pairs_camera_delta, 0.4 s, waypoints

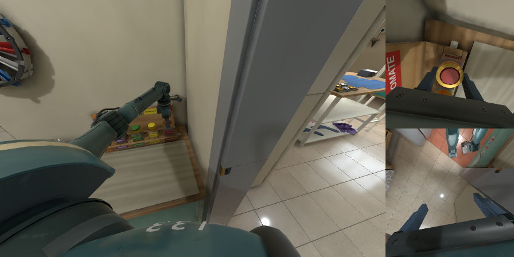R 354 21 130, 0 76 65, -88 -31 37, 110. L -148 -33 759, -1 77 64, 24 63 -74, 58. Base. Head 29 40. Camera 1391, 0 -76 -64

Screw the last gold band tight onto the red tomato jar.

L: position x=+0 y=+2 z=+1 rotation rx=+0.0 ry=+2.1 rz=+1.8 grip=-9 | base forward=+0 left=+0 turn_left=+0.0
